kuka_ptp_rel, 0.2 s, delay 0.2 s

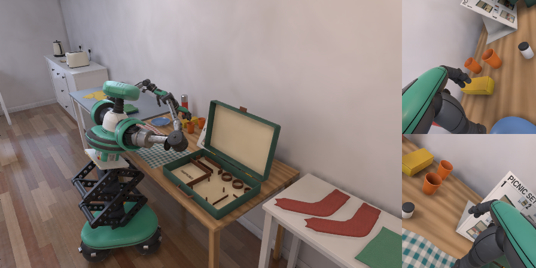R joints 113 68 -60 133 80 -97 61, 461 -195 202, 1 0 -100, 100 0 1, 96, tips 15 -12 123, 24 105 124, 6 106 125, -10 40 66, -21 39 60. L joints 89 62 -47 108 97 -69 -17, 567 178 183, 19 -12 -97, -52 83 -21, 82, tips 15 1 124, 24 -96 126, 6 -95 125, -10 -40 66, -21 -39 60. Torso joints 113. Base. Camera -482 -1553 973, 56 69 -47, 77 -64 -1

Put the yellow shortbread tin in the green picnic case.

L: PTP_REL {A1 0.51, A2 -6.94, A3 -1.35, A4 -7.20, A5 -0.83, A6 0.17, A7 -9.83}
L: GRIP(81.6)
